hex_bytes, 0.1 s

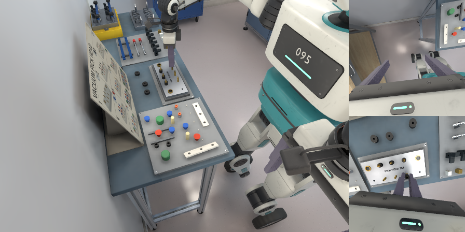R -36 597 793, 0 100 0, 5 0 100, 15. L 204 404 114, 0 100 0, -30 0 95, 128. Base. Camera 653, -3 78 62, 100 4 0

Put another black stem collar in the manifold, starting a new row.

8017FE824800800800EED800800800800800800000800800800
